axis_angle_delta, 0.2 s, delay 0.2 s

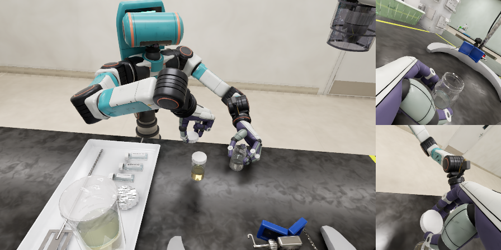R 604 -205 126, 0 0 -100, -9 100 0, 35, tips 16 19 122, 24 70 123, 6 68 122, -8 29 64, -17 31 56. L 712 -97 48, 21 -88 -42, -97 -23 0, 36, tips 15 -18 122, 24 -69 123, 7 -69 123, -8 -28 64, -17 -31 56. Camera 996 -593 557, -59 55 -58, 66 75 4

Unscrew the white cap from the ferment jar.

right position: -6.0 -7.9 -0.9; rotation: -0.10 0.10 0.99 3.2; gripper: 2.1; thumb: 0.2 1.9 -0.5; index: -0.2 -1.1 -0.2; middle: 0.0 -0.8 -0.2; ring: 0.0 0.0 -0.1; little: 0.1 0.0 0.1
left position: 5.1 -0.6 0.1; rotation: 0.01 0.02 1.00 6.0; gripper: 2.1; thumb: 0.2 -2.1 -0.5; index: -0.1 0.8 -0.2; middle: -0.1 1.1 -0.3; ring: 0.0 0.0 -0.1; little: 0.1 0.0 0.0
